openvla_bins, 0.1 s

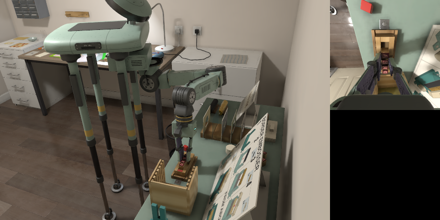R 78 183 1069, 3 95 30, 92 9 -39, 18. Base. Camera 760, -6 -86 -50

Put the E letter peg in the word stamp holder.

128 128 128 128 128 128 63 128 128 128
